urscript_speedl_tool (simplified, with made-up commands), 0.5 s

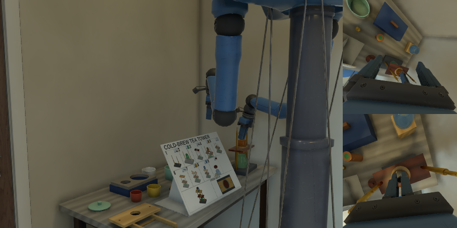R 408 333 1760, -20 96 21, 72 0 70, 13. L 210 175 1661, -1 87 48, 23 -47 85, 94. Base. Camera 531, 0 11 99, 100 0 0

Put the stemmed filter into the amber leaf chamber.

right: speedl(in_tool([0.000, 0.000, 0.001, 0.00, 0.00, 0.00]), a=5)
right: rq_move(169)
left: speedl(in_tool([0.000, 0.000, 0.000, 0.00, 0.00, 0.00]), a=5)
left: rq_move(1)
set_base([0.000, 0.000, 0.000])
